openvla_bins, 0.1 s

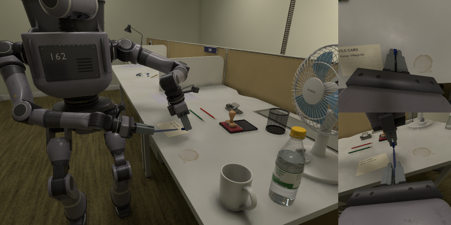R -75 72 827, 95 18 26, 18 37 -91, 10. L 77 58 849, 36 84 41, 17 37 -91, 8. Camera 436, -1 -93 -38

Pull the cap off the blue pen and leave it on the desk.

128 128 128 128 128 128 1 129 128 128 128 128 128 1
